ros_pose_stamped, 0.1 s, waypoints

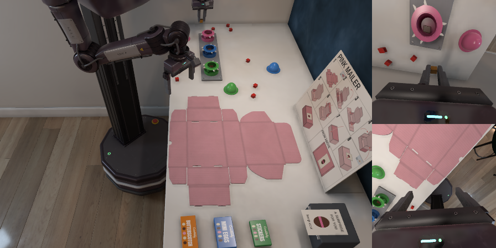R 376 2 984, 0 0 -100, 0 -100 0, 110. L -20 553 880, -10 8 -99, -63 -78 0, 17. Base. Camera 981 -566 1698, -47 46 -75, 71 71 -1
right_pose: {position: {x: 0.3755, y: 0.0023, z: 0.9838}, orientation: {x: 1.000, y: 0.000, z: -0.001, w: 0.001}}
right_gripper: {position: 0.1100}
left_pose: {position: {x: -0.0201, y: 0.5530, z: 0.8801}, orientation: {x: -0.942, y: 0.331, z: 0.058, w: 0.021}}
left_gripper: {position: 0.0174}
base: {forward: 0.0000, left: 0.0000, turn_left: 0.000}

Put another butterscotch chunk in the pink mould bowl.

right_pose: {position: {x: 0.3751, y: 0.0026, z: 0.9839}, orientation: {x: 1.000, y: 0.000, z: -0.001, w: 0.000}}
left_pose: {position: {x: -0.0104, y: 0.5479, z: 0.8945}, orientation: {x: -0.986, y: 0.158, z: 0.061, w: 0.010}}
left_gripper: {position: 0.0155}
base: {forward: 0.0005, left: 0.0000, turn_left: 0.000}
